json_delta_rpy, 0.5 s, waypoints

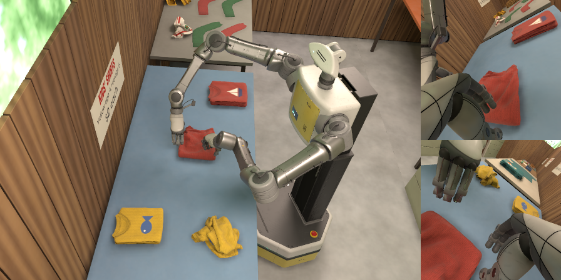R 656 -231 110, -2 -7 -100, 25 96 -7, 37, tips 14 24 134, 25 77 135, 6 77 135, -11 78 131. L 514 -110 112, 1 -5 -100, -26 97 -5, 36, tips 14 -25 134, 24 -77 136, 6 -77 135, -12 -78 132. Base. Camera 946 1076 1590, -22 -63 -74, -96 29 4

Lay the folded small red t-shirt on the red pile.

{"right": {"position": {"x": -8.8, "y": 40.5, "z": -45.3}, "rotation": {"roll": -3.6, "pitch": 1.0, "yaw": -4.9}, "thumb": {"thumb_x": 0.1, "thumb_y": -0.3, "thumb_z": 0.0}, "index": {"index_x": 0.0, "index_y": 0.1, "index_z": 0.0}, "middle": {"middle_x": 0.0, "middle_y": 0.1, "middle_z": 0.0}, "ring": {"ring_x": 0.0, "ring_y": 0.1, "ring_z": 0.0}}, "left": {"position": {"x": 4.3, "y": -31.4, "z": -47.8}, "rotation": {"roll": -4.9, "pitch": -1.3, "yaw": -33.8}, "thumb": {"thumb_x": 0.0, "thumb_y": -0.2, "thumb_z": 0.1}, "index": {"index_x": 0.0, "index_y": -0.1, "index_z": 0.0}, "middle": {"middle_x": 0.1, "middle_y": 0.4, "middle_z": -0.2}, "ring": {"ring_x": 0.0, "ring_y": -0.1, "ring_z": 0.0}}}
